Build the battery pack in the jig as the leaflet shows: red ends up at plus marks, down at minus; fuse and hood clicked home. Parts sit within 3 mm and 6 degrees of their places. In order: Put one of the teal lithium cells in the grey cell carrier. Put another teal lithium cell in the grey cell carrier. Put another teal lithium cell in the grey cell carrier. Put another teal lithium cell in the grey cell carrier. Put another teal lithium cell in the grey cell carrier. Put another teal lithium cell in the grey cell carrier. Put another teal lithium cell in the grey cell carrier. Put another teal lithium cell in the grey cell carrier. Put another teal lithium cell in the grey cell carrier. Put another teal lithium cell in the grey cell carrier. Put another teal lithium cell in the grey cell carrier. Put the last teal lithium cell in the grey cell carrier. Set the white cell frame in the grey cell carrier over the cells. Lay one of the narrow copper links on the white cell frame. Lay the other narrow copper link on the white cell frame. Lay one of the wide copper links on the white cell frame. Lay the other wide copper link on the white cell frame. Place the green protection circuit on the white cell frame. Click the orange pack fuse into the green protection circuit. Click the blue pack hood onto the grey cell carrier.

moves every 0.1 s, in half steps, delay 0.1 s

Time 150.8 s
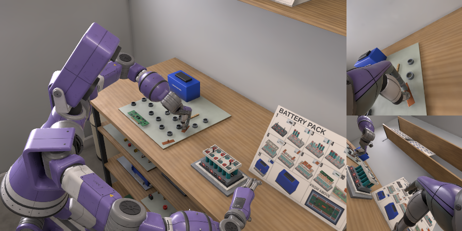C535 R556736468552567552515432572096t515488623i521606624m504606625r487607622e462695415 L506764612500600500452500412000t515464624i516445625m506457572r490460564e437694634

L503484494
L506466483500502500500
L518450460502506502500e528476485
L527446437505512506500
L537444415507518507500
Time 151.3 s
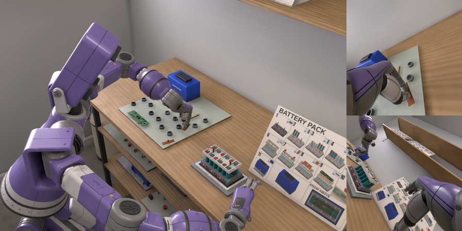C535 R556736468552567552515432572096t515488623i521606624m504606625r487607622e462695415 L508759608499600501451500413000t515464624i516445625m506457572r490460564e439692633

L540448405507522509500
L543452399507524509500
L543458399507524511500e572472427
L543462399507524509500
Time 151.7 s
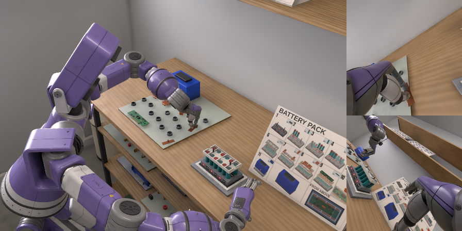C535 R556736468552567552515432572096t515488623i521606624m504606625r487607622e462695415 L516748590494600506438501421000t515464624i516445625m506457572r490460564e453688623

L543464399509524509500
L545466396509524509500
L545472396507524509500e550482410
L541488403505520508500e542488411
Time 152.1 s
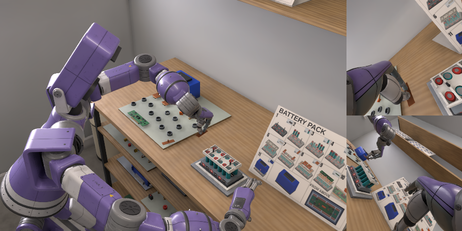C535 R556736468552567552516432572096t515488623i521606624m504606625r487607622e462695415 L525740569488598514426501433000t515464624i516445625m506457572r490460564e467683606

L535504416504514504500
L520522447502508502500
L508534481
L502532498
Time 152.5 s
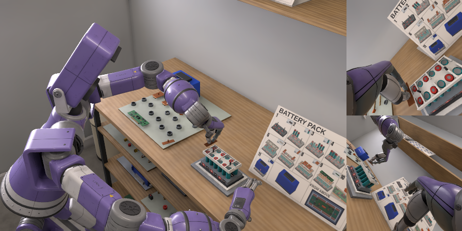C535 R556737468552567552516432572096t515488623i521606624m504606625r487607622e462695415 L532741552486597519419499441000t515464624i516445625m506457572r490460564e474684589

L500520500
L500512500
L500508500
L502506500
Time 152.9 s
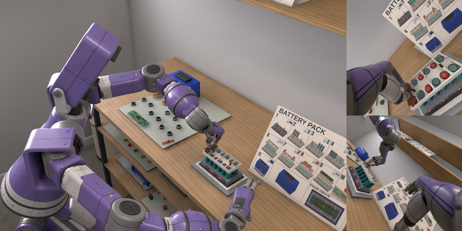C535 R556736468552567552515432572096t515488623i521606624m504606625r487607622e462695415 L532745552486597518419499441000t515464624i516445625m506457572r490460564e474686589

hold
L500500500
hold
hold
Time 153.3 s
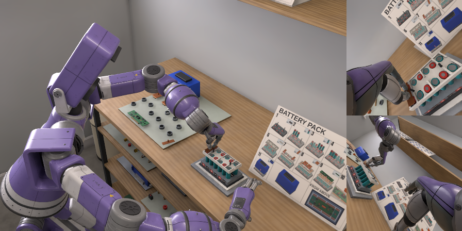C535 R556736468552567552515432572096t515488623i521606624m504606625r487607622e462695415 L532746552486597518419499441000t515464624i516445625m506457572r490460564e474686589

hold
L502500498504500504500
L502502498507500505500
L502504498
L500508500502500502500
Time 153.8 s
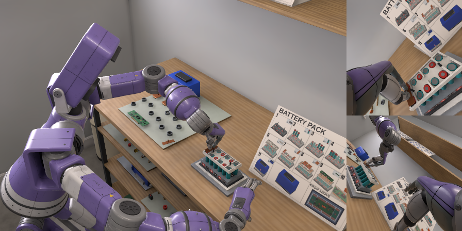C535 R556736468552567552516432572096t515488623i521606624m504606625r487607622e462695415 L532746551484596521419499441000t515464624i516445625m506457572r490460564e475686587

L500506498
L502504496
hold
L502502498498500498500
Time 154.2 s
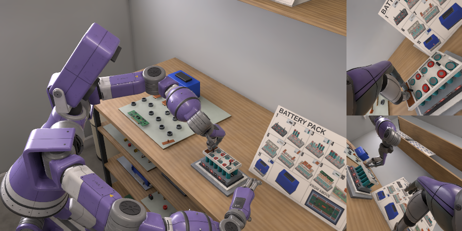C535 R556736468552567552515432572096t515488623i521606624m504606625r487607622e462695415 L532747551483596522419499441000t515464624i516445625m506457572r490460564e475687586

L498502502491500493500
L497502506483500488500
L495502509476500483500
L493502509476500483500e478502557
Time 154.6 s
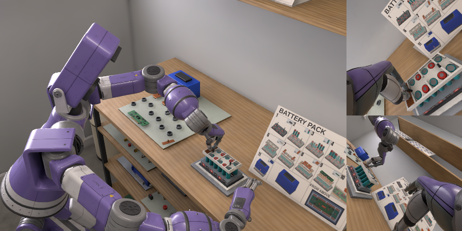C535 R556736468552567552515432572096t515488623i521606624m504606625r487607622e462695415 L532748551491599511419499441000t515464624i516445625m506457572r490460564e473688593

L495500507483500488500
hold
hold
hold
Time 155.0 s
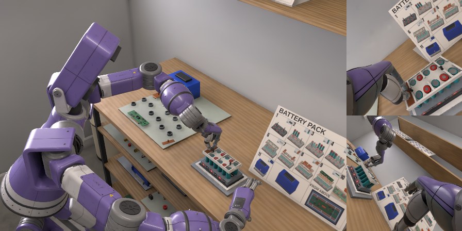C535 R556736468552567552515432572096t515488623i521606624m504606625r487607622e462695415 L532748552497600504419499442000t515464624i516445625m506457572r490460564e471688598

L500502500i500501500
L500500500t500499500
L500488500t500501500i500499500
L496474502t500502500
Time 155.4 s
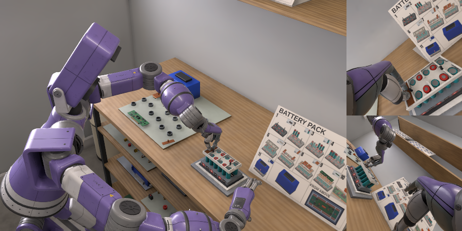C535 R556736468552567552515432572096t515488623i521606624m504606625r487607622e462695415 L532748552496600504419499442000t515464624i516445626m506457572r490460564e471688598

L478466519500502500500t500502500i500498500
L456468537500504500500t500503500i499495500
L434484558498508498500t500508500i499490500m500500501r500500501
L421504571498512498500t500506500m500500502r500500502e436496596
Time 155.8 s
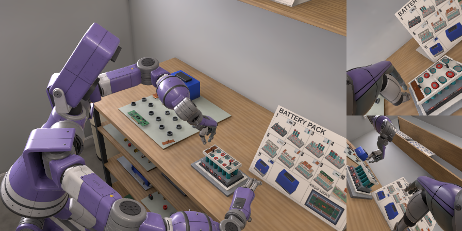C535 R556736468552567552515432572096t515488623i521606624m504606625r487607622e462695415 L526741557497600504418500443003t515467624i516441625m506457572r490460564e468685603

L414520578498514500500t500504500e424502597
L412524576498514500500e414508594
L414528574498512500500e405514589
L414534574498512500500e396518580
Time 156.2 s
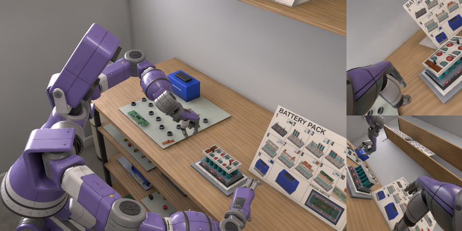C535 R556736468552567552515432572096t515488623i521606624m504606625r487607622e462695415 L506746574499600502412500452012t515472624i515434625m506457574r490460566e448686627

L416538574496512500500e385522571
L420544571496512500500e382520560
L430550560498508500500
L449550544500504498500
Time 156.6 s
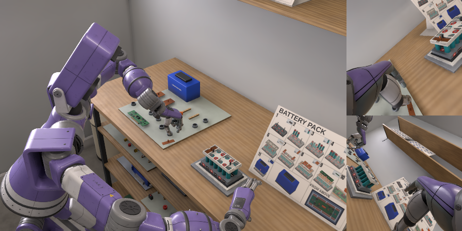C535 R556736468552567552515432572096t515488623i521606624m504606625r487607622e462695415 L489755589500600500409500460012t515472624i515434625m506457574r490460566e425691640

L471546525500502500500
L487538512
L498520502
hold
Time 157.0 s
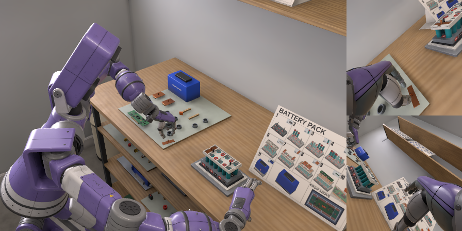C535 R556736468552567552515432572096t515488623i521606624m504606625r487607622e462695415 L485762592500600500408500461012t515472624i515434625m506457574r490460566e419693641

hold
L502500500
L502502500t500497500i500503500
L502512498t500495500i500505500
L502522498500500498500i500505500
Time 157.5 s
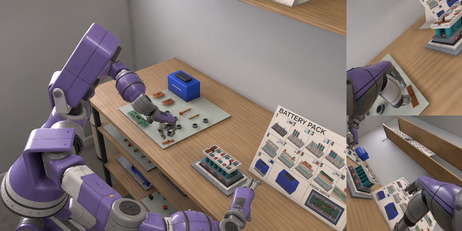C535 R556736468552567552515432572096t515488623i521606624m504606625r487607622e462695415 L486763592500600500408500460010t515471624i515436626m506457574r490460566e420693641

L502524498t500496500i500505500
L500520500t500496500i500505500
L500512500t500496500i501506500
L500508500t500496500i501506500
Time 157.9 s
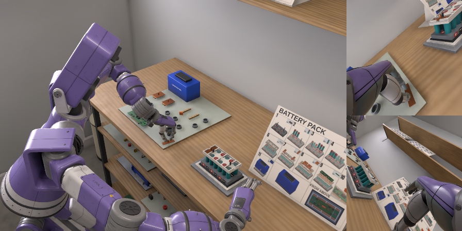C535 R556736468552567552515432572096t515488623i521606624m504606625r487607622e462695415 L486767592501600500408501460001t515465624i516442626m506457574r490460566e421695641

Lt500496500i501506500
Lt500499500i500503499
Lm500500499r500500499
hold
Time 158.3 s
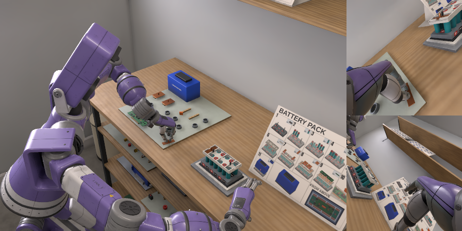C535 R556736468552567552515432572096t515488623i521606624m504606625r487607622e462695415 L486768591501600500408501460000t515464625i516446626m506457574r490460565e421695641

Lm500500498
Lr500500499
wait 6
L500496500
L500492500
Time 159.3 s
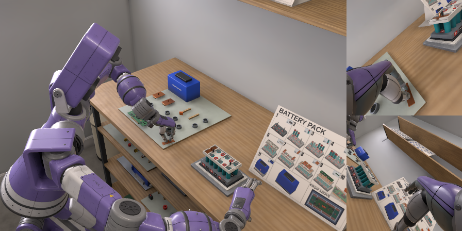C535 R556736468552567552515432572096t515488623i521606624m504606625r487607622e462695415 L486767591501600500408501460000t515464625i516446626m506457572r490460564e421695641

L500486500
L500484500
Lt501498499
L500496500
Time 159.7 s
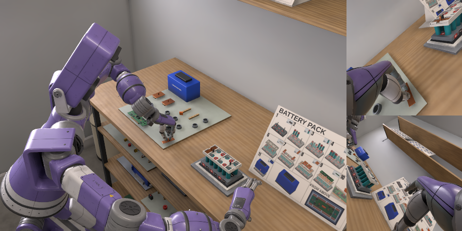C535 R556736468552567552515432572096t515488623i521606624m504606625r487607622e462695415 L486765591501600500408501460000t515464625i516446626m506457572r490460564e421694641

hold
hold
L502484498
L507466493
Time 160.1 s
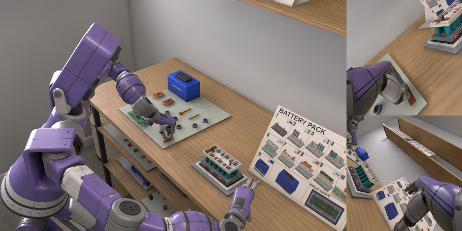C535 R556736468552567552515432572096t515488623i521606624m504606625r487607622e462695415 L486765591501600500408501460000t515464624i516446626m506457572r490460564e421694641

L524448477e529478493
L540446461498498500500
L556446445496496498500
L563454437496496496500
